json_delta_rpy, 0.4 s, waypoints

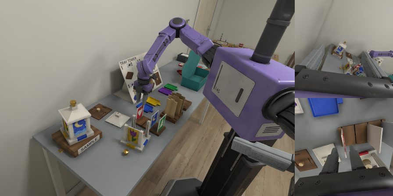R 408 -292 142, 0 0 -100, -71 70 0, 30. L 424 392 477, 65 -74 -13, -66 -65 38, 94. Base. Camera 597 514 694, -22 -81 -53, -97 20 11

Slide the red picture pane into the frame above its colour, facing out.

{"right": {"position": {"x": 2.3, "y": -1.9, "z": -40.9}, "rotation": {"roll": -0.1, "pitch": 0.2, "yaw": -0.6}}, "base": {"forward": 0.3, "left": 0.0, "turn_left": 0.0}}
